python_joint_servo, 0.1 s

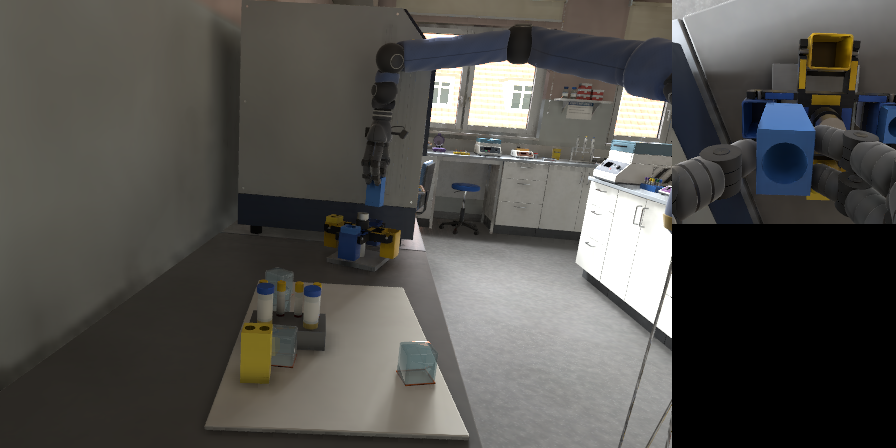R joints 126 66 -137 89 -77 14 47, 714 -692 264, 1 1 -100, 49 87 1, 33, tips 0 -28 176, 15 27 178, -15 28 178. Torso joints 824. Base. Camera 922 786 463, -6 -97 -24, -100 4 7
arm.servo_j([2.204, 1.155, -2.385, 1.547, -1.345, 0.244, 0.828])
arm.gripper.move(0.033)
arm.move_thumb(0.000, -0.028, 0.176)
arm.move_index(0.015, 0.027, 0.178)
arm.move_middle(-0.015, 0.028, 0.178)
torso.move(0.824)
base.move(0.000, 0.000, 0.000)

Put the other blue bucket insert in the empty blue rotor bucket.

arm.servo_j([2.187, 1.183, -2.392, 1.526, -1.330, 0.221, 0.778])
arm.gripper.move(0.018)
arm.move_thumb(0.000, -0.014, 0.171)
arm.move_index(0.015, 0.016, 0.174)
arm.move_middle(-0.015, 0.017, 0.175)
